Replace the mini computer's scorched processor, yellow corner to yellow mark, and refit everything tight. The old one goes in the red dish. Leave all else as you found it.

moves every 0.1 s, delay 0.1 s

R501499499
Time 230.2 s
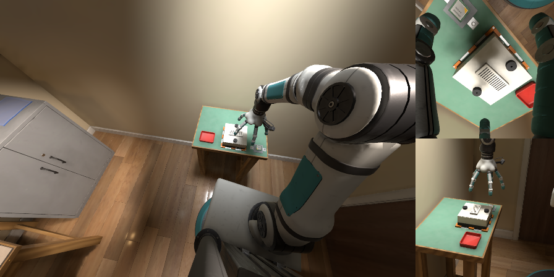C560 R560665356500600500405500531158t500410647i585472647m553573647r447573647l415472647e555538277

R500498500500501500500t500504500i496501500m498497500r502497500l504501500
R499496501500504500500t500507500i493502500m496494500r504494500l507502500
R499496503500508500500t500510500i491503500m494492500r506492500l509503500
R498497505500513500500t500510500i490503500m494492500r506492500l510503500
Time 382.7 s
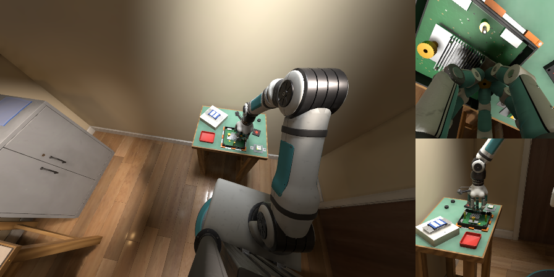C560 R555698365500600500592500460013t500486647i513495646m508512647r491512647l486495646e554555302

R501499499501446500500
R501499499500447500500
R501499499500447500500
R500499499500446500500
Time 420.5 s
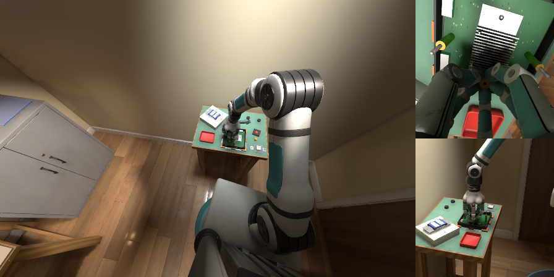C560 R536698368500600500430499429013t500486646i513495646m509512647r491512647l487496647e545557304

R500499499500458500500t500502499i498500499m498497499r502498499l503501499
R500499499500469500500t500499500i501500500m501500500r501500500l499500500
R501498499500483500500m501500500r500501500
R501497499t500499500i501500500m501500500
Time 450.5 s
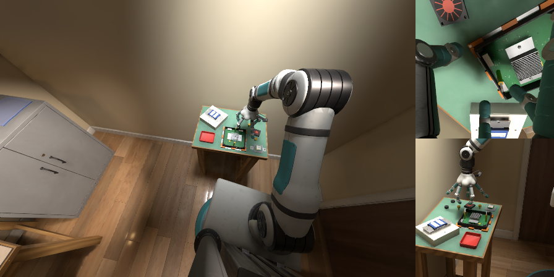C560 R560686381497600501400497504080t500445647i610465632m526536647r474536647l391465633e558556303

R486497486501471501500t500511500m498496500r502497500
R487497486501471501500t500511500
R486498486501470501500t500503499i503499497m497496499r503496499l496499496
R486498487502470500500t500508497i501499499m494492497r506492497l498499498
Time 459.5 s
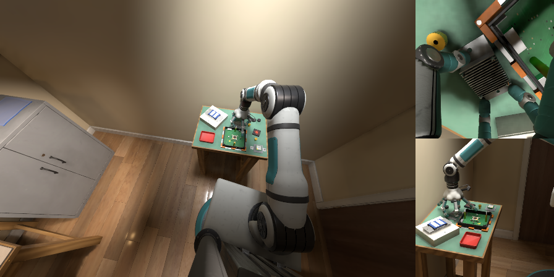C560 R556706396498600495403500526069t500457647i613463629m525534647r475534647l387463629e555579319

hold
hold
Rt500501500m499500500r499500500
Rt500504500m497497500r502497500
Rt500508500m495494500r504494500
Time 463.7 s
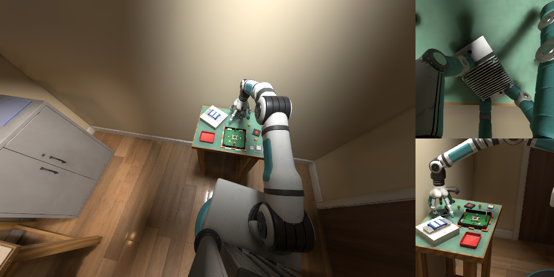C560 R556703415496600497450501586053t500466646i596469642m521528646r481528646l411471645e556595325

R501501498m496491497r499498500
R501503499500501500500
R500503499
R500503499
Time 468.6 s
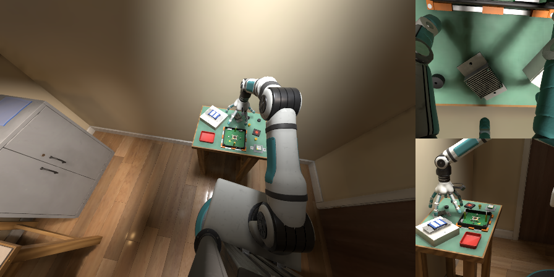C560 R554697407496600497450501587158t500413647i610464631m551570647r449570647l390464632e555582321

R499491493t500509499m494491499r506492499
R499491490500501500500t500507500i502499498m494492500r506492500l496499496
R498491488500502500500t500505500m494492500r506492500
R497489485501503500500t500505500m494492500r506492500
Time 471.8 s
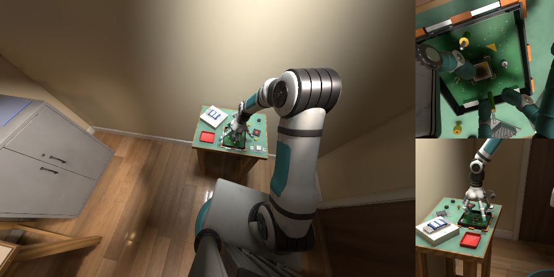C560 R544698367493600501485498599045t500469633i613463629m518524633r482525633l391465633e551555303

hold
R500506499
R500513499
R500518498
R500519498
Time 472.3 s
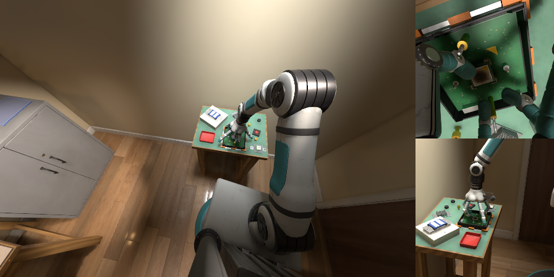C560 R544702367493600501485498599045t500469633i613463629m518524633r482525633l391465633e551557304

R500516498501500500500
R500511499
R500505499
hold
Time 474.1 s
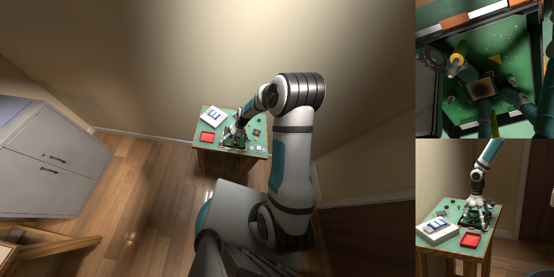C560 R544708367493600501485498599036t500474632i604466636m516521633r485521632l397466638e551561308

hold
R501498499
R501497499
R501496499
R501495499
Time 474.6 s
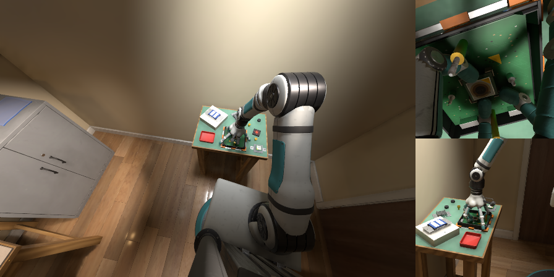C560 R544708367493600501485498599036t500474632i602467638m517521633r485521632l397466638e551561308

R501494499
R502494499r501498499
R502494499
R502493498
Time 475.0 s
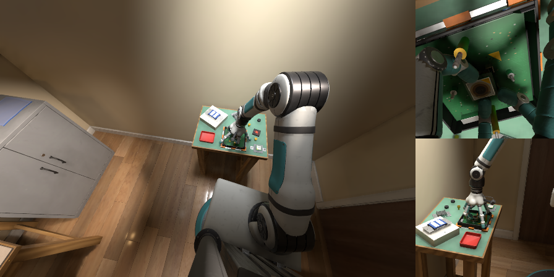C560 R544706367493600501485497599034t500474632i602467638m515520631r485521632l397466638e551560307

R501490498
R501487499
R501480499t500501499
R500474499500501500500
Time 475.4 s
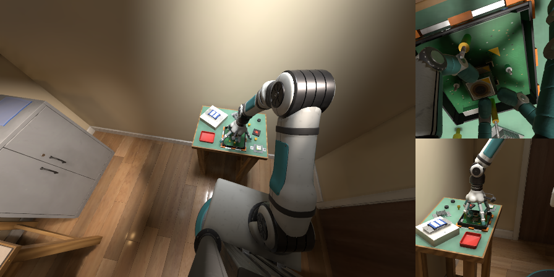C560 R545702367493600502485497599034t500474632i602467638m515520631r485520632l397466638e552558305

R496472499500503500500
R491476499499507500500
R483483500498516500500
R476490501498525499500
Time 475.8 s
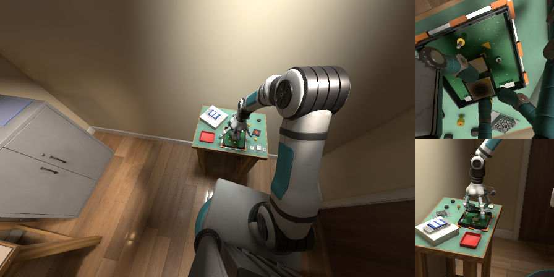C560 R543692367493600501490498599034t500474632i602467638m514520631r485520632l397466638e551552299

R473497500498530499500
R473500500498531499500
R473502500498531499500
R473504500499531499500
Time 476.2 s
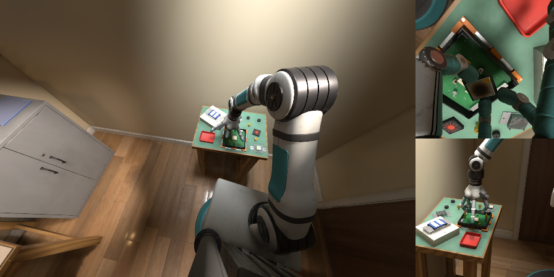C560 R531690367495600501535501593034t500474632i602467638m514520631r485520632l397466638e545552298

R473504500499532500500
R473504500499532500500
R473504500499532499500
R473504500499531499500
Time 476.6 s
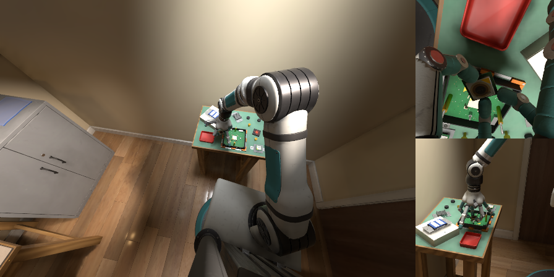C560 R519692368497600500574502567034t500474632i602467638m514520631r485520632l397466638e539554300

R473504500499531499500
R473504500500531499500
R473505500500530499500
R474507500500528500500
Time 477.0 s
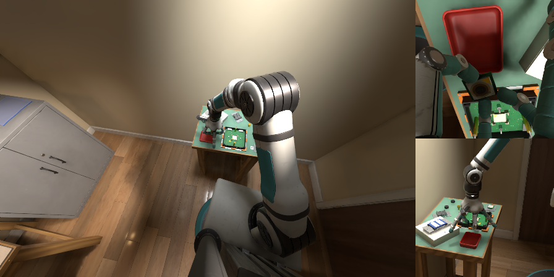C560 R507695368499600500596500528034t500474632i602467638m514520631r485520632l397466638e533558301

R478509499500519500500
R485508499500510500500
R493505499
hold
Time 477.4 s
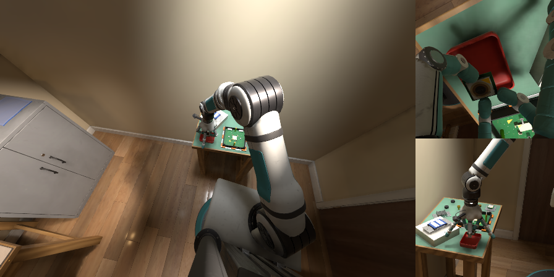C560 R499698368500600500600500504034t500474632i602467638m514520631r485520632l397466638e527562303

hold
hold
R500504499
R500509499
R500513499500501500500
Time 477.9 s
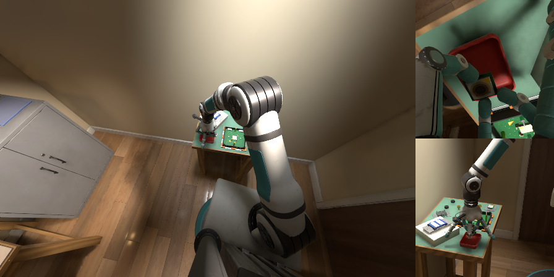C560 R499699368500600500600500504034t500474632i602467638m514520631r485520632l397466638e527563304

R501513499
R501512499
R501508499
hold
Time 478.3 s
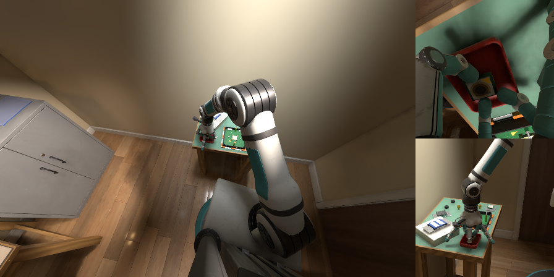C560 R499705368500600500600500503034t500474632i602467638m514520631r485520632l397466638e526566306

hold
hold
R500499499t500501500r500499499l498500499
Rt500500501r500499500l499500500
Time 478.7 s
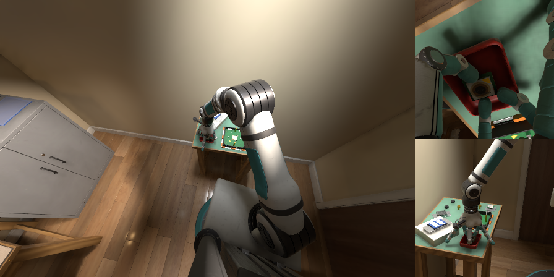C560 R499707368500600500600500503034t500474632i602467638m514520631r485520632l397466638e526567306

Rt500499500m500501500r500501500
Rm501501500r499501500
Rt500498499m501502500r499502500
Rm502502500
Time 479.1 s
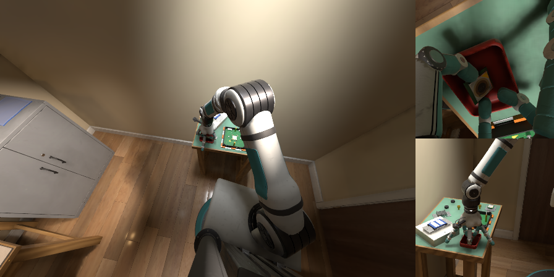C560 R499707368500600500600500503036t500473632i602467638m515520631r485521632l398467638e525567307

Rt500498500i501500500r498502500
Ri506498496m501502500l494498495
Ri508498494m501502501l495498496
hold
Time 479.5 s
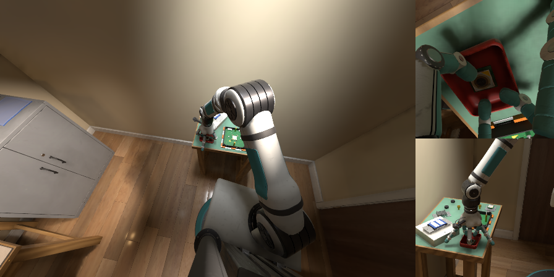C560 R499707368500600500600500503040t500472632i604466637m516522631r483523632l398467638e525567307

Ri504499496r500501500l496499497
Rt500499501i504499496l496499496
Rl496499496
R501495499t500498500m501501500r499501500
R502488499t500499500
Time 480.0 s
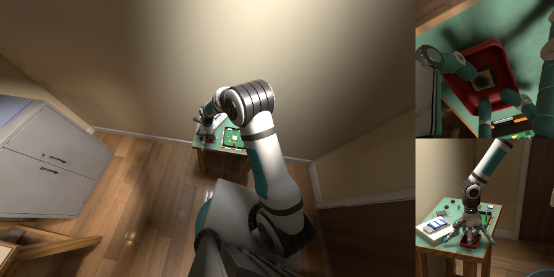C560 R499707368500600500600500503042t500471633i609465633m517523632r483524632l393465635e525567307

R511484496500497500500
R525483492500493500500
R539485489500485500500
R547487487500477500500
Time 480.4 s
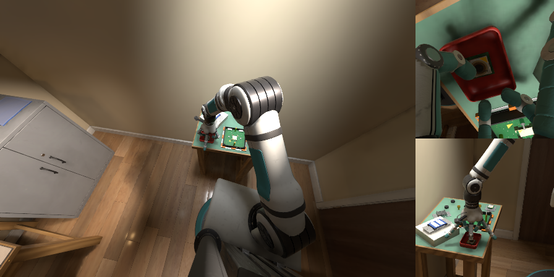C560 R504701367500600500600500508045t500470632i609465633m518524632r482525632l394465635e529562304

R551488486500471500500
R552488486500468499500
R552488486500467499500
R551489487500467499500
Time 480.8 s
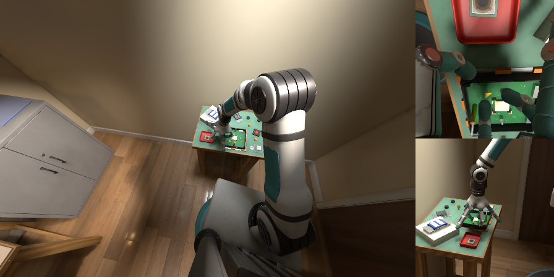C560 R521697362499600500592500540045t500470632i609465633m518524632r482525632l394465635e540554299

R551489486500467500500
R552488486500467500500
R552488486500467499500
R552489486500467499500
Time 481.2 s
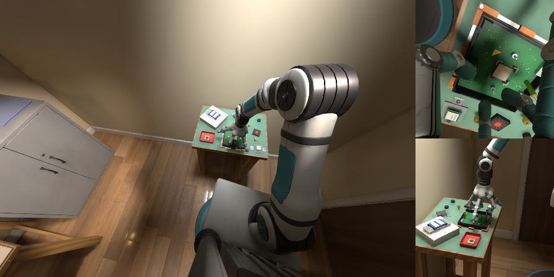C560 R546692356499600500557500582045t500470632i609465633m518524632r482525632l394465635e550548294

R551492486500467499500
R552495486500467499500
R550502487500469499500
R546512488500474499500
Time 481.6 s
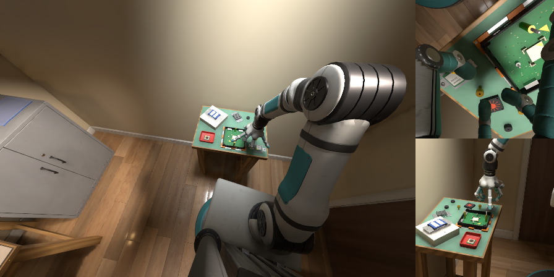C560 R568689351500600501512499599045t500470632i609465633m518524632r482525632l394465635e560545289

R534520490500482499500
R519522494500490499500
R507517497500496499500
hold
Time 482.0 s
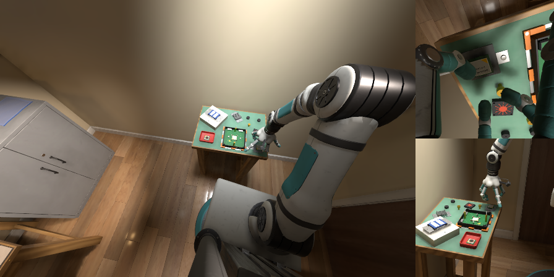C560 R582696348500600501484499599045t500470632i609465633m518524632r482525632l394465635e567548293

R500501499500500500500
hold
hold
R500506499500501500500
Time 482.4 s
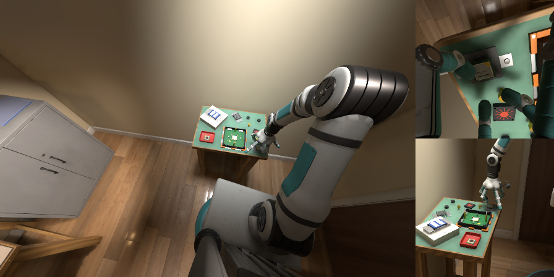C560 R583698347500600500483500599045t500470632i609465633m518524632r482525632l394465635e568549294

R499513499
R499518500500501500500
R499519500500501500500
R500517499
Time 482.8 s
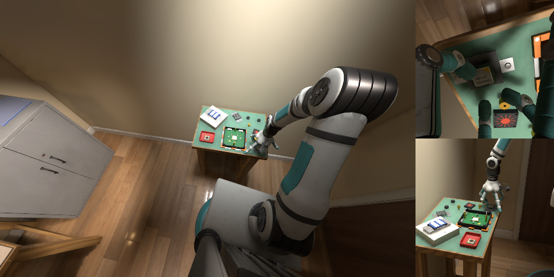C560 R582703348500600500484500599045t500470632i609465633m518524632r482525632l394465635e569552297

R500512499
hold
R500501498
hold
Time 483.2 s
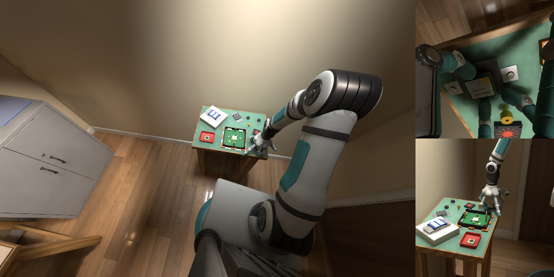C560 R582708348500600500485500599045t500470632i609465633m518524632r482525632l394465635e570556301

Rt500501500m498498500r502497500l493498494
Rt500503500m497497500r503496500
Rm497497500
R501499499t500505500m498496500r503496500l497499497
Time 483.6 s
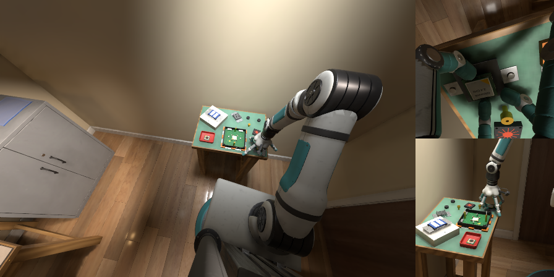C560 R582709347500600500485500599041t500471633i609465633m516523632r483523632l390464632e570556301

Rt500502499i503499497m500499499r501499499l500500499
Rt500502499i501499499m500499499r501499499l503501502
Rt500502499i499500500m499499500r501498499l505502505
Ri499500501m499499500l504501504
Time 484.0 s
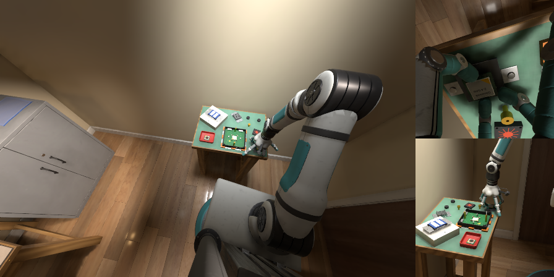C560 R582709347500600500485500599036t500474632i609465633m515520632r485521632l389464630e570556301

Ri499500501l505502504
Rl503501502
hold
hold
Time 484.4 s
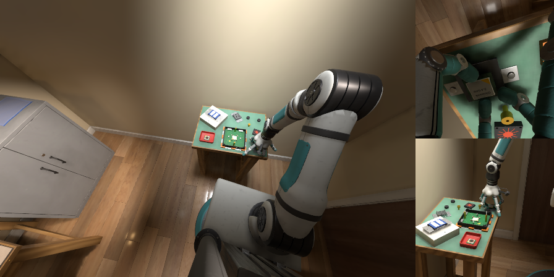C560 R582709347500600500485500599035t500474632i607465634m515520632r485521633l396466637e570556301

R500495499
R500491500i499500501
R496487501
R491484504
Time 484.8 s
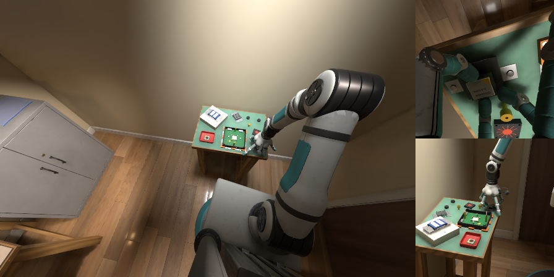C560 R582707348500600500485500599035t500474632i607465634m515520632r485521633l398467638e569555300

R480483510500500501500
R470485515500500502500
R464486518501500503500
R462487519501500503500
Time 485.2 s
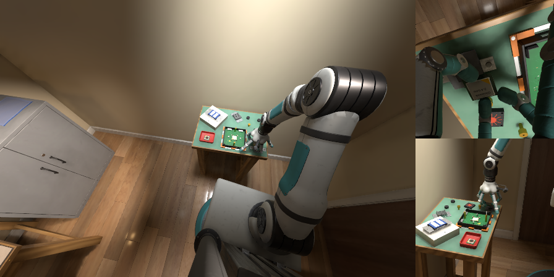C560 R574701352499600500485500599035t500474632i606465635m515520632r485521633l398467638e564552298

R461487520501500503500
R461488520500500503500
R462489519500500503500
R465491517501500503500
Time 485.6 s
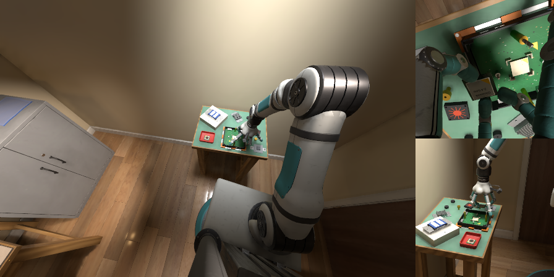C560 R559696359496600501485498599035t500474632i606465635m515520632r485521633l398467638e557552298

R474497513
R484505508
R493516503
R498524500
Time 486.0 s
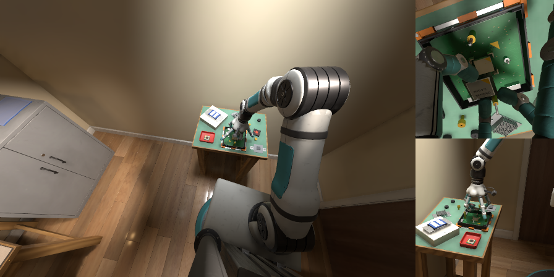C560 R545695366493600501485498599035t500474632i606465635m515520632r485521633l398467638e552554301

R500524499
R501518499
R501509498
hold
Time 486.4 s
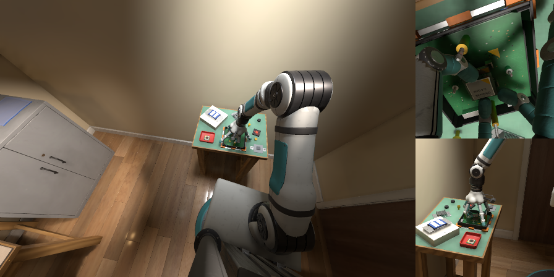C560 R545704367493600501485498599035t500474632i606465635m515520632r485521633l398467638e551559306

hold
hold
hold
R500500499
R499502499
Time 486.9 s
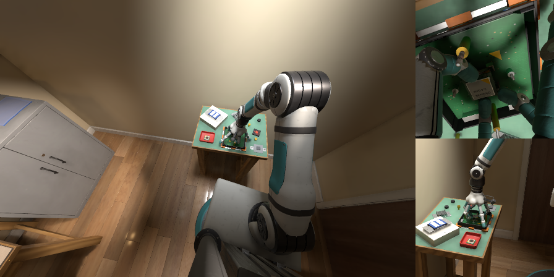C560 R545705367493600501485498599035t500474632i606465635m515520632r485521633l398467638e551559306

R498503499
R499503499
R500503499
R501503499
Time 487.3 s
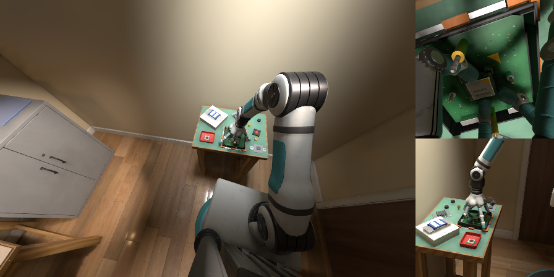C560 R544707367493600501485498599035t500474632i606465635m515520632r485521633l398467638e551560307

hold
hold
hold
Rt500501500r501499500l498499498
Rt500499500m500499500r500499500l499500500
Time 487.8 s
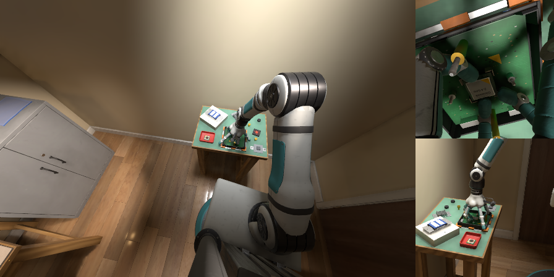C560 R544708367493600501485498599035t500474633i606465635m515520632r485521633l398467638e551561308

Rm500501500r500501500
Rm501501500r499501500
Rt500499500m501502500r499502500
Rt500498500m502502500
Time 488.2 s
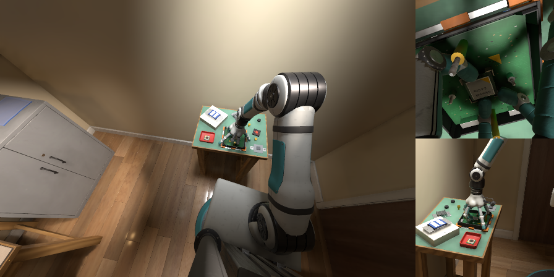C560 R544708367493600501485498599037t500473633i606465635m515520632r485521633l398467638e551561308

Rt500496500m502503500r498503500
Rt500497500i503499497l495498496
Ri505499496m501502501l492497494
Ri505499495l492497493
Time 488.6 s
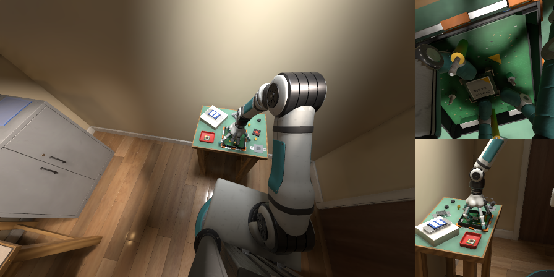C560 R544708367493600501485498599043t500470633i607465634m517523632r483524633l395466636e551561308

R500495499
R500486499
R501474498
R501462498
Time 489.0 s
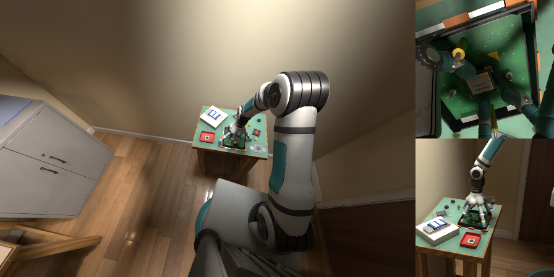C560 R544704367493600501485498599044t500470633i611464630m517524633r483524633l391465633e551560306

R501459499l497499497
R500465499i501500500l496499496
R500478499
R500490499i501500500
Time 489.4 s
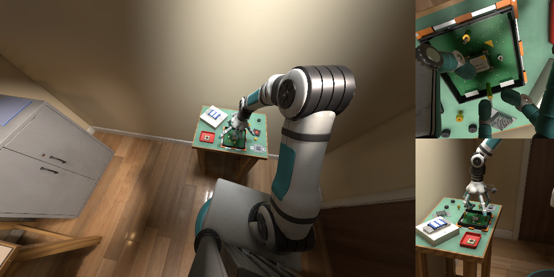C560 R544690367493600502485497599044t500470633i612464630m517524633r483524633l391465633e551551298

Rl498499498
hold
Ri501499499
Rt500498502m502503502r498502502l496499496
Rt500485510m509513510r491512510
